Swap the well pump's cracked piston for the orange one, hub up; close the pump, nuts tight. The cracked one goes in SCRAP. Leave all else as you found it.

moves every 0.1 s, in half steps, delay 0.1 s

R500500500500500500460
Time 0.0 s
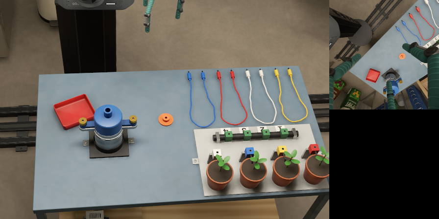C554 R512818581500600500600500508128e459736606

R498502490500512500460
R495504474500530500460
R489510449500556498460
R484514424500578498460
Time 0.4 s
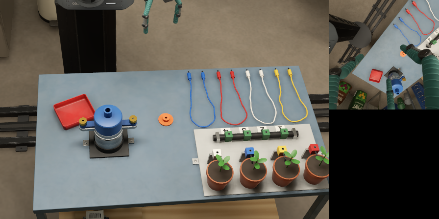C554 R511819577500600500600500493112e460736605

R479520406500588500460
R478522400500590500460
R479526396500592500460
R477528396498592500460
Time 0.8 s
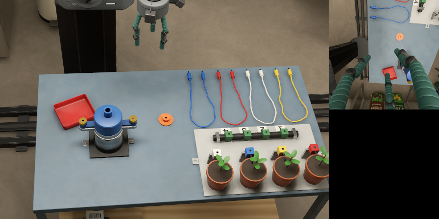C554 R507823558500600501574501433076e463738597

R478532398498592500463
R479534398498592500500
R480538400498592500500
R481544404496592501500
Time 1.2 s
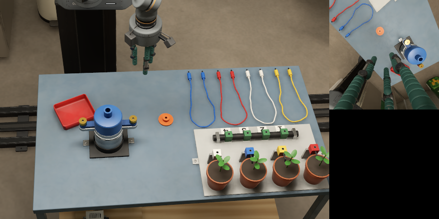C554 R502830536500600502514502401040e469743584

R481550406496594501500
R484558409498592500500
R485566419498592498500
R488574435496592501500
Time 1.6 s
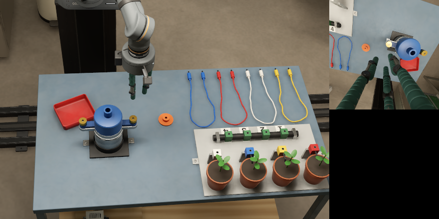C554 R497842516500600502447501415035e472752568

R493566459496580501500
R499550482498560498500
R501528494498538498500
R502510498498516500500
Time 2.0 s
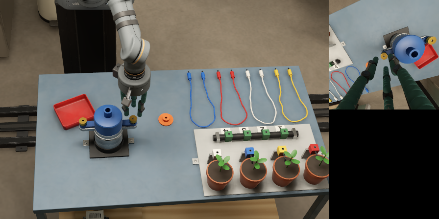C554 R496855509500600501411501454035e474760559

hold
R502500502
hold
hold
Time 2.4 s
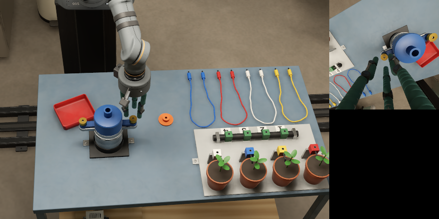C554 R496855509500600500410500457035e475760559

R500508502500502500500
R501524504500504500500
R500538502500508500500
R500546502500510500500
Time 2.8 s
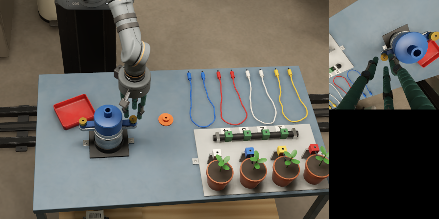C554 R496858509500600500409500459035e475760559

R500542500498510500500
R500530500
R500518500
hold
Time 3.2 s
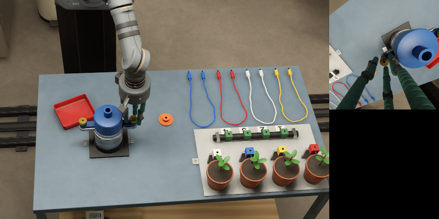C554 R496866509500600500407500464035e477763557

hold
R500498500500500500484
hold
R500500500
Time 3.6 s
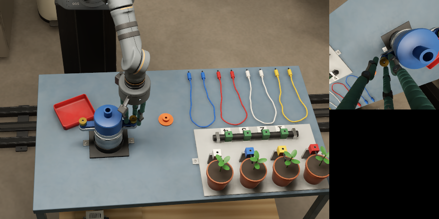C554 R496867509500600500407500464031e477763557

hold
hold
hold
hold
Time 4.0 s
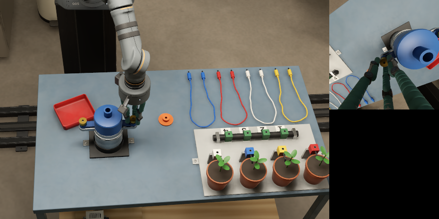C554 R496867509500600499407500464025e477763557

R500500502502500500490
hold
hold
hold
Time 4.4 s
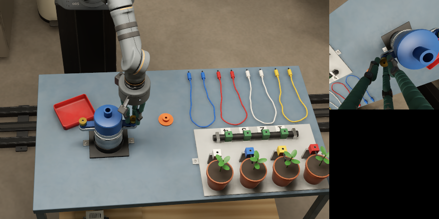C554 R496867509500600500407500464025e477764557

hold
R500500502500452500500
R500500502500402500500
R500500502500380500500
R500500502500378500500
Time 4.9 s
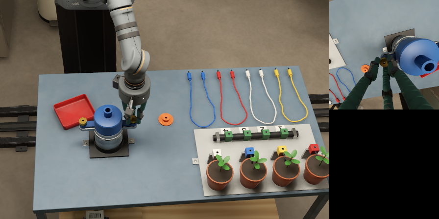C554 R496867509500600500425500434024e476764556

R500500500500378500500
R500500500498378500500
R500500500498380500500
R500500500498380500500
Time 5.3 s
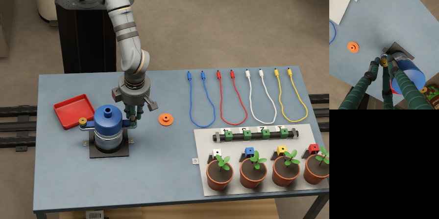C554 R496867509500600500506500400024e474764556

R500500500498380500500
R500500500498380500500
R502500500498380500500
R502500500498378500500
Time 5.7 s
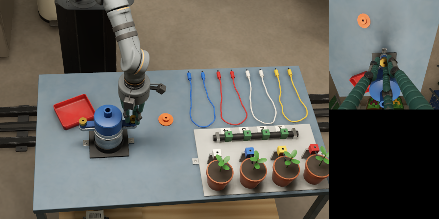C554 R496867509500600500581500442024e473765556

R502500500498378500500
R502500500498378500500
R502500500498380500500
R502500500498380500500
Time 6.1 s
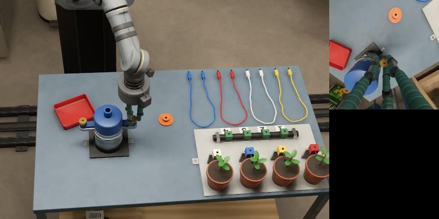C554 R496867509500600500596500528024e471765556

R504500499498380500500
R504500499498378500500
R504500499498380500500
R504500499498378500500
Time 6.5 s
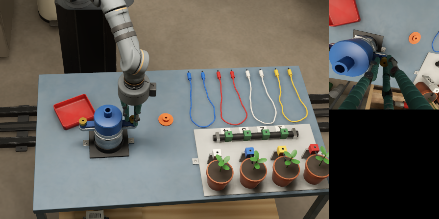C554 R496867509500600500538500592024e470766555

R504500501498380500500
R502500502498380500500
R502500502498378500500
R502500502498378500500
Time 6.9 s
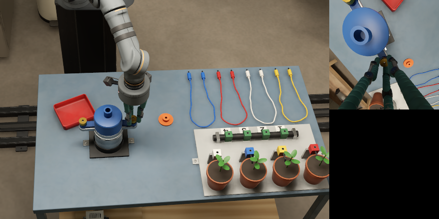C554 R496867509500600500451500587024e470767555

R502500502498380500500
R502500502498388500500
R502500502498428500500
hold
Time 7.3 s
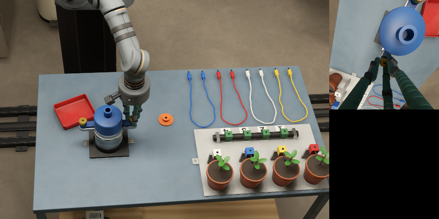C554 R496867509500600500402500518024e469768555

R502500502500496500500
hold
hold
R502500502500502500510
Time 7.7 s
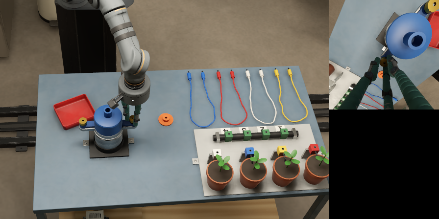C554 R496867509500600500400500507024e469768555

hold
hold
hold
R498500498500508500500
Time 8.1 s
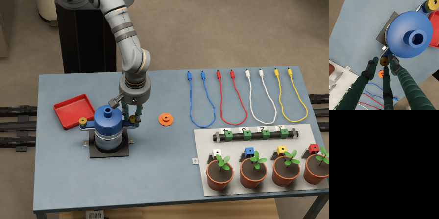C554 R496867509500600500400500507035e469768555

R498500498500550500500
R500500500500596500500e496504501
R500500500500616500500
R498500500500620500500
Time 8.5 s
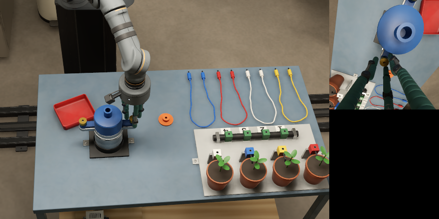C554 R496867509500600500409500542035e469768555

R500500500500620498500
R502500500502620498500
R500500500502620500500
R500500498500622500500
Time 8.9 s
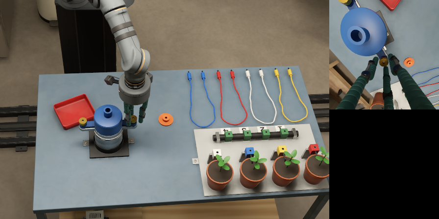C554 R496867509500600500475500597035e469767555

R500500500500620500500
R500500500500620500500
R500500500500620500500
R500500500500620500500
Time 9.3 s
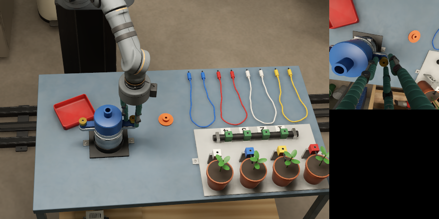C554 R496867509500600500561500579035e471767555

R500500500500620498500
R500500500500622498500
R498500500500620500500
R500500500500620500500
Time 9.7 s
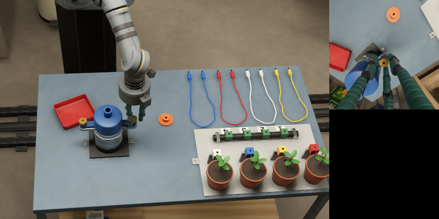C554 R496867509500600500600500501035e471766555

R500500500500620500500
R500500500500620500500
R500500500500620500500
R500500500500612500484
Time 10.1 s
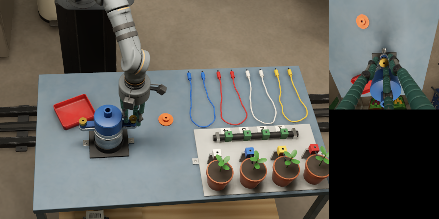C554 R496867509500600500564500423035e473765556

R500500500500570500500
R500500500500526500500
hold
hold
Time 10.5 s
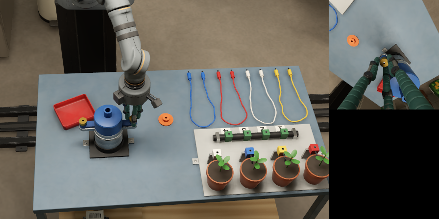C554 R496867509500600500514500401026e474764556

hold
hold
R502500500500500500492
R502500500500492500500
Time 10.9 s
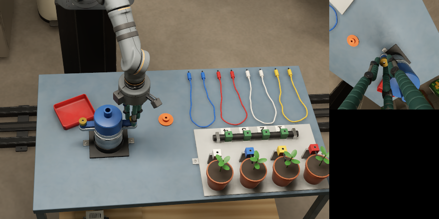C554 R496867509500600500515500401025e474764556

R502500500500450500500
R502500500500404500500
R502500500500382500500
R502500500500380500500
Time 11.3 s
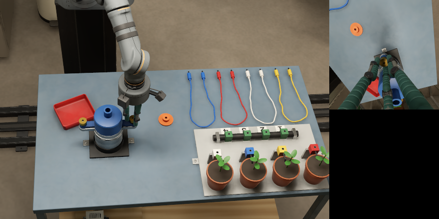C554 R496867509500600500558500419024e473765556

R502500500500380500500
R502500500500380500500
R502500500498380500500
R502500500498380500500
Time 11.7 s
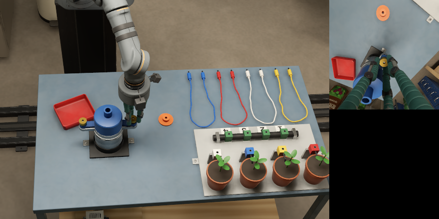C554 R496867509500600500600500495024e472765555

R502500502500380500500
R502500502500378500500
R502500502500380500500
R502500502500380500500
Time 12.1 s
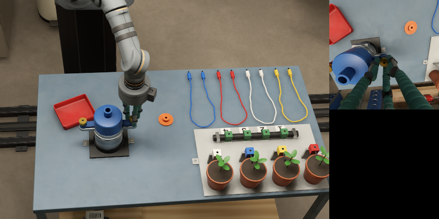C554 R496867509500600500566500575024e471766555

R502500502498378500500
R502500502498380500500
R500500500500382500500
R500500500500380500500
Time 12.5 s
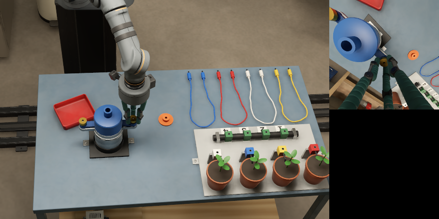C554 R496867509500600500482500598025e470767555

R500500500500380500500
R500500500498380500500
R500500500498380500500
R500500500498388500500
